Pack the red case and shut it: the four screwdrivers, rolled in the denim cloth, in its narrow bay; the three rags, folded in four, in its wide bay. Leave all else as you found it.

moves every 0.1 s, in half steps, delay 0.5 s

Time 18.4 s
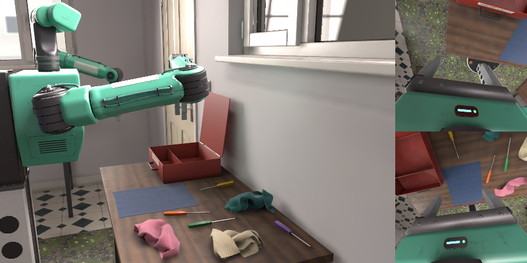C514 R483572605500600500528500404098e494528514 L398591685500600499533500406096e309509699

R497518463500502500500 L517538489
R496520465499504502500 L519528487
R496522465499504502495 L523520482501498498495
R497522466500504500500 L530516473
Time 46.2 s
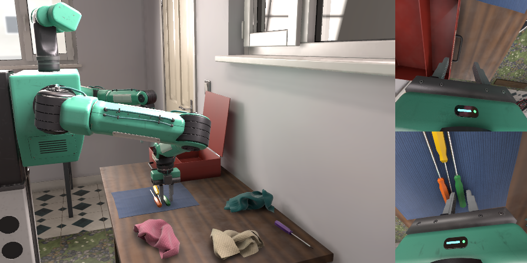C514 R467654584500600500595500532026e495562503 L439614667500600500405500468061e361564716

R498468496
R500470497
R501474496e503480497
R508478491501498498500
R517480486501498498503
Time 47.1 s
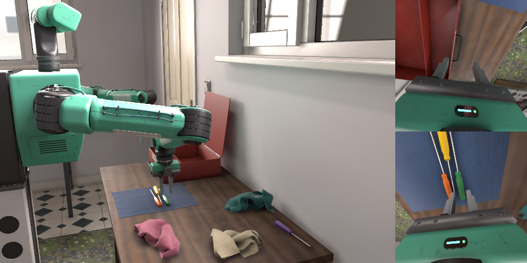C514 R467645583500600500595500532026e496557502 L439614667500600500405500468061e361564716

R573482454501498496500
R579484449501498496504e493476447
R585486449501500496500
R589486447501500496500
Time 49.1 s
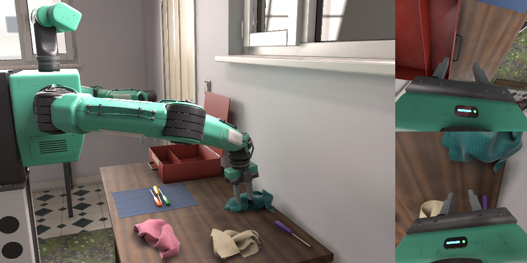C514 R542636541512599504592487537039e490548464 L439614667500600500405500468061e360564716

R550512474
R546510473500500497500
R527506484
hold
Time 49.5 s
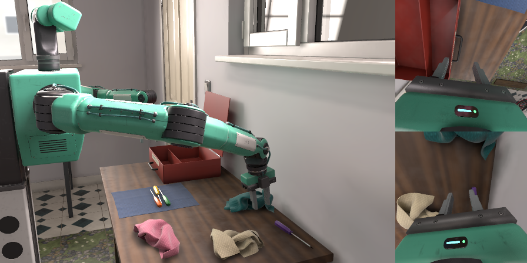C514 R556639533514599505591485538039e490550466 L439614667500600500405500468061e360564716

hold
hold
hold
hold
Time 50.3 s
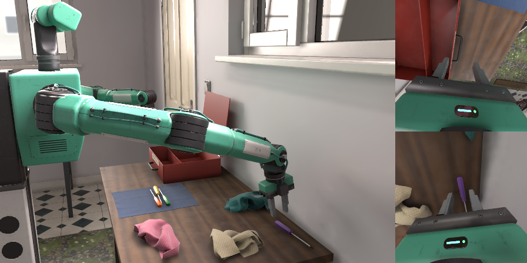C514 R569642527516599505591483539039e491555470 L439614667500600500405500468061e360564716

hold
R500508500
R502520501
R503528503
R503530503501500498497
R502530504e506514524
R500530503e505516522
R503526503
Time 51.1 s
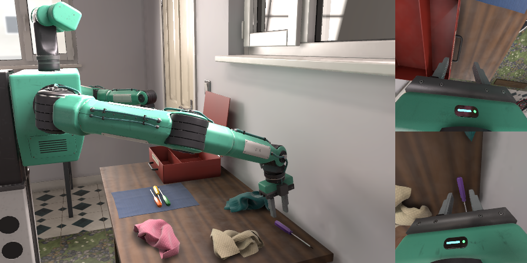C514 R569643527516599505591483539039e491555471 L439614667500600500405500468061e360564716

R502522501
R502512501
hold
hold
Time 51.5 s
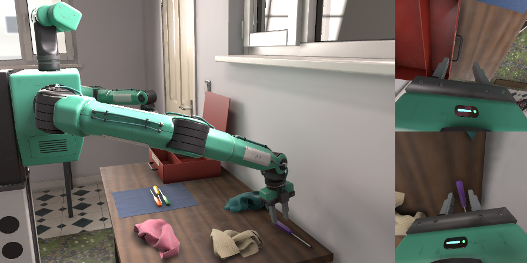C514 R570650528516598506590483539036e492559474 L439614667500600500405500468061e360564716

hold
R497498497500500500464
hold
hold
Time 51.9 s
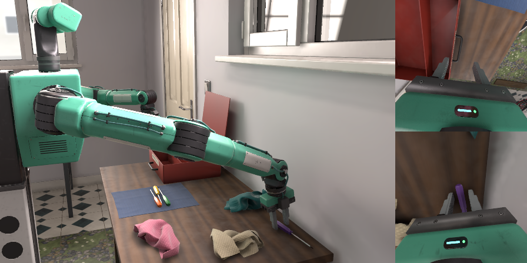C514 R571655529517598506590482539036e492562477 L439614667500600500405500468061e360564717

hold
hold
hold
R496478499
R493460499
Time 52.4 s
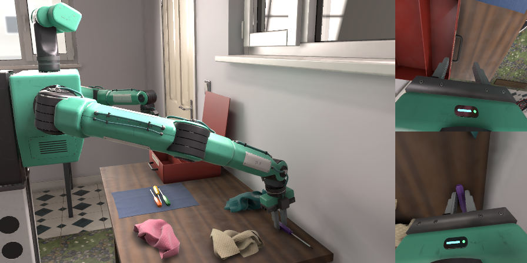C514 R571655528517598506590483539018e492562477 L439614667500600500405500468061e360564717

R492454501
R489456501
R486460501
R483464504e501476493
R481472504499502502500
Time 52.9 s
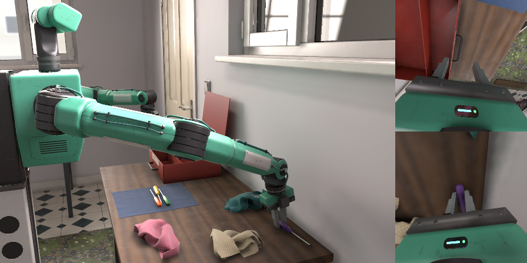C514 R570652528517598506591482539018e492561476 L439614667500600500405500468061e360564717

R476478506
R468486513500502503500
R463484522
R456486531500500503500
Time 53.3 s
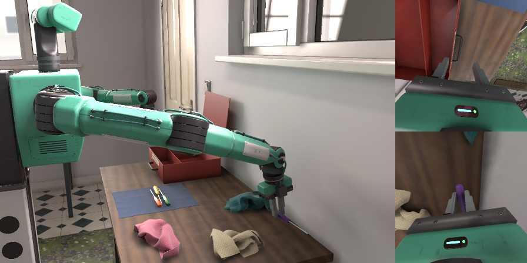C514 R568644529517598506590482539018e491556471 L439614667500600500405500468061e360564717

R448488537499500504500
R441488545e504488508
R433488551500502503500e505486512
R428490557499502504500e506490518
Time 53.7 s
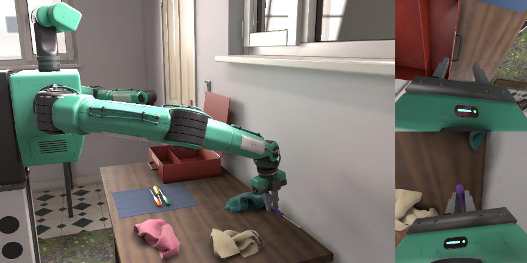C514 R562640531516599505591484537018e491552469 L439614667500600500405500468061e360564716

R424490562e509494526
R423492563499500504500e510494532 Le502498501
R422494565499502504500e510496535
R422494568e512498544
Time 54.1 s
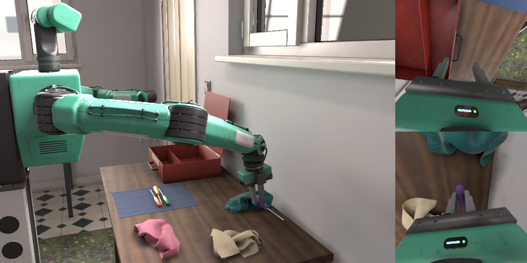C514 R551637541514599505592485537018e491549468 L439614667500600500405500468061e361564717

R422496565499502504500e511500543
R426496560e511502549
R427498559499500504500
R427498556
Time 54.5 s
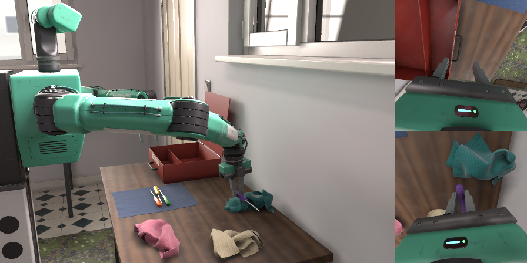C514 R534635555511599504592488536018e492547473 L439613667500600500405500468061e361564717

R427498556500502503500
R423502560500502503500e506506560
R417506564499500504500e504508569
R416508565499500504500e503512574 Le503500500
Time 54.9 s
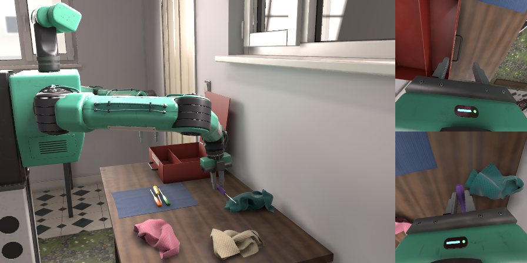C514 R517635569509600503593491535018e495546482 L439614667500600500405500468061e361564717

R416508565500502503500
R417508564500502503500
R423506560500500503500
R428512554500500503500
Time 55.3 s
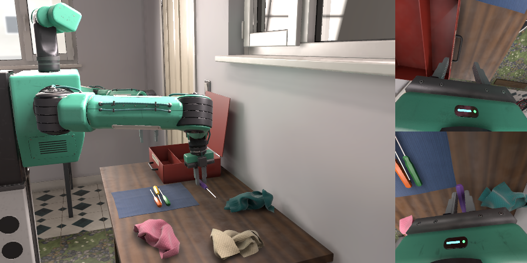C514 R500635583507600502594493534018e496547493 L439614667500600500405500468061e361564717

R433512551500502503500e487518568
R438512545499502504500e487512562
R449512538
R460512529500500503500
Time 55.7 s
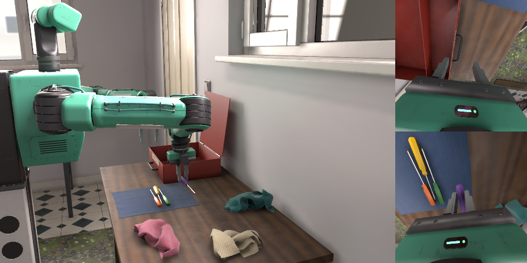C514 R482638598504600501594496534018e496550509 L439614667500600500405500468061e361563717

R470512520
R483514511
R490514505499502502500
R493514502
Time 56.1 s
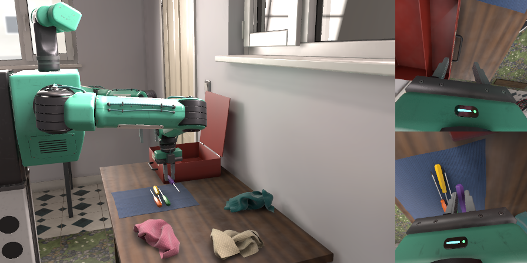C514 R467641609501600500594498533018e493553524 L439614667500600500405500468061e361563717

R493516502
R496518502
R497520500
R496520499
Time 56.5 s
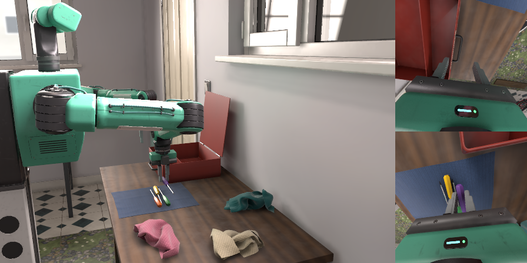C514 R462644613500600500595500532018e491557531 L439614667500600500405500468061e361564717

R496520499
R498518499
R498516499
R498510499
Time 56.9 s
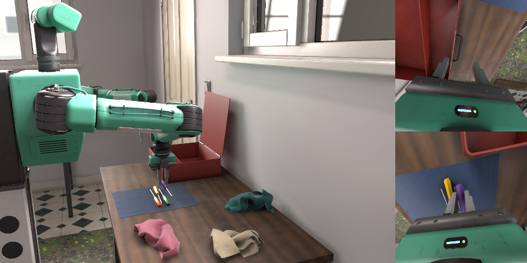C514 R461648614500600500595500532018e490560533 L439614667500600500405500468061e361564717

hold
hold
hold
hold
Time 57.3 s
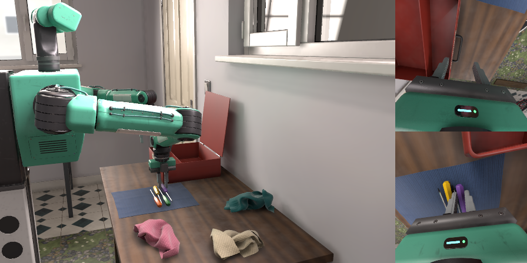C514 R461653614500600500595500532018e489563533 L439614667500600500405500468061e361564717

hold
R500498497
hold
hold
R498498496501500498510
R498498496501500498508
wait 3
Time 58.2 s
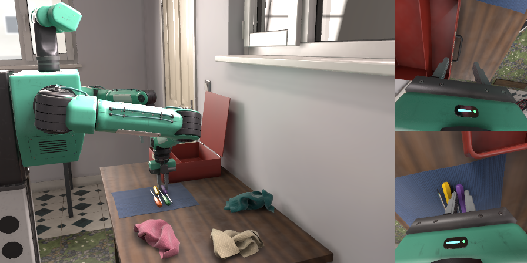C514 R461654615500600500595500532018e489564533 L439614667500600500405500468061e361564717

hold
R498482499 L500498497500500500497
R500466497e504480498 L501498496500500500494
R500462497e505474497 L504498493
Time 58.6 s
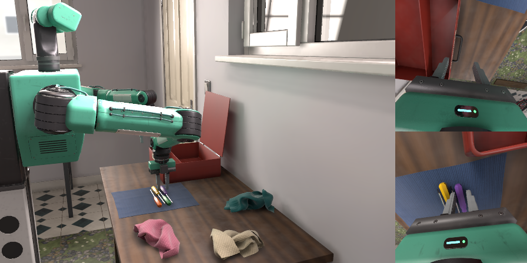C514 R461654614500600500595500532026e489564533 L439614667500600500405500468061e361564717

R498466496e504480498 L506498490
R501470496e504484495 L509498486
R505478494500500500503e503488497 L511496483500500500495
R513484485 L514498480
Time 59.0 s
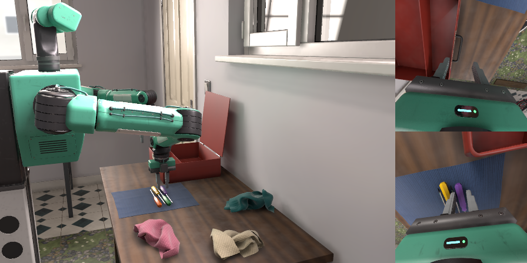C514 R461652614500600500595500532026e489563533 L439614667500600500405500468055e361564717

R526490472500500500506 L518500476
R546492455 L531500463
R563494438500500500503 L541504451501500498496
R573496429 L553508437
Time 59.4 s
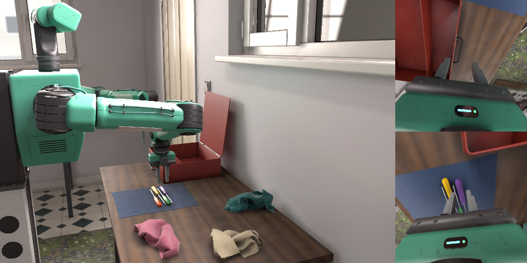C514 R461645614501600500595499532026e490558532 L441614665500600500405500468050e363564716

R575496427500500500503e512486427 L563512425500500500497
R565496435e508486438 L567516421
R554496449500500500500e504492449 L566518419
R533498467 L560520425
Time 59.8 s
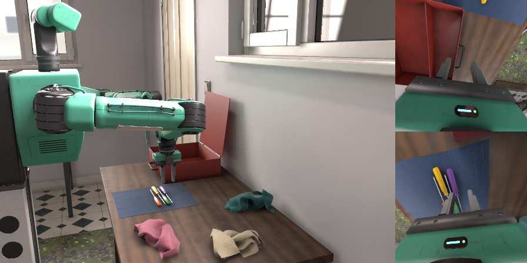C514 R469643607501600500595499532036e493556525 L447614659500600500405500468046e371567715

R515500482 L555526431
R506502490 L548538443
R505504491 L539550454498500499497
R505508491 L527562468
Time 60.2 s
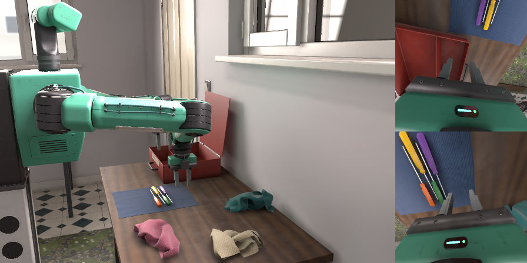C514 R485642592500600500595500532039e496553508 L462617643499600500405500468043e391574707

R505510494 L517566480
R504510495 L508562488
R502510494 L501554496
R501512496 L497546500
